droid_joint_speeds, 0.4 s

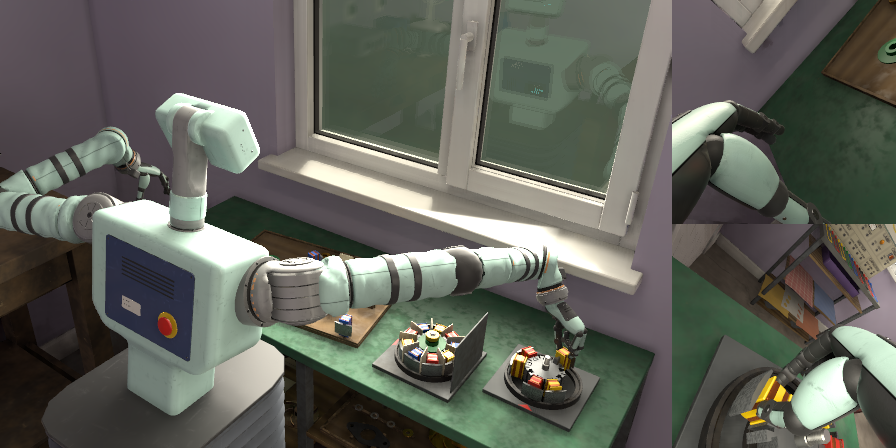R joints 86 59 -104 36 114 -98 139, 569 -584 835, -5 0 -100, -35 -94 2, 8, tips 13 24 104, 13 53 105, 6 37 53. L joints -33 75 56 128 104 -83 43, 357 457 970, 0 0 -100, -100 0 0, 81, tips 13 10 103, 18 -89 104, 3 -90 105. Torso joints 190. Base. Camera -659 -840 1782, 71 50 -49, 58 -81 1

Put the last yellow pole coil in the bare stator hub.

[-0.05, -0.06, 0.01, -0.08, -0.01, 0.04, -0.03, 1.00, 0.000, 0.000, 0.000, 0.000, 0.000, 0.000, 0.000, 0.000, 0.000, 0.00, 0.00, 0.00, 0.00, 0.00, 0.00, 0.00, 0.00, 0.000, 0.000, 0.000, 0.000, 0.000, 0.000, 0.000, 0.000, 0.000, 0.000, 0.000, 0.000, 0.000]
